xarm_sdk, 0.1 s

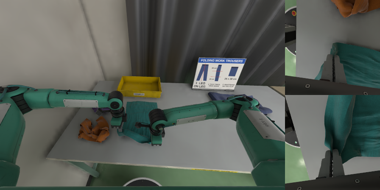R 366 -67 61, -7 0 -100, 100 1 -7, 3. L 425 130 101, -18 1 -98, 98 -6 -18, 2. Base. Head 0 42. Camera 139 0 632, 74 0 -67, 0 -100 0
right.set_servo_cartesian([366.0, -66.6, 61.3, -175.7, 0.0, 90.5])
right.set_gripper_position(22)
left.set_servo_cartesian([424.7, 130.1, 101.3, -169.8, 0.0, 86.6])
left.set_gripper_position(17)
base.move(0.0, 0.0, 0.0)
head.move(-0.1, 42.0)

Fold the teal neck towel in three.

right.set_servo_cartesian([382.7, -72.0, 76.4, -173.7, 0.0, 89.7])
right.set_gripper_position(1)
left.set_servo_cartesian([428.9, 130.3, 104.6, -169.1, 0.0, 86.6])
left.set_gripper_position(0)
base.move(0.0, 0.1, 0.0)
